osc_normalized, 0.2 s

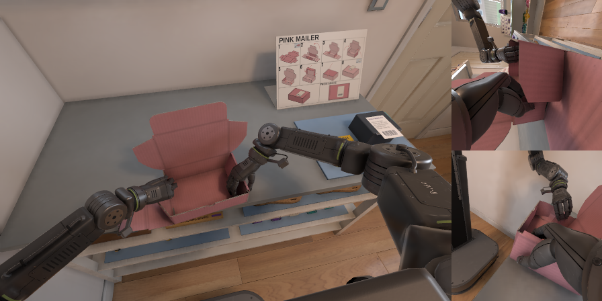R 426 -134 26, -35 5 -94, -13 99 10, 27, tips 14 27 105, 18 67 105, 3 67 105, -10 65 102, -23 67 92. L 476 98 45, 66 -10 -74, 3 99 -12, 0, tips 13 -34 104, 18 -44 106, 4 -44 105, -11 -43 103, -22 -38 91. Base. Head -11 50. Camera 123 -15 623, 63 -13 -77, -20 -98 0

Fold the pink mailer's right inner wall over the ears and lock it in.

[0.000, 0.000, 0.000, 0.000, 0.000, 0.000, 0.71, 0.000, 0.000, 0.000, 0.000, 0.000, 0.000, 0.000, 0.000, 0.000, 0.000, 0.000, 0.000, 0.000, 0.000, 0.000, 0.000, 0.000, 0.000, 0.000, 0.000, 0.000, 1.00, 0.000, 0.000, 0.000, 0.000, 0.000, 0.000, 0.000, 0.000, 0.000, 0.000, 0.000, 0.000, 0.000, 0.000, 0.000, 0.000, 0.000, 0.000, 0.000, 0.000]
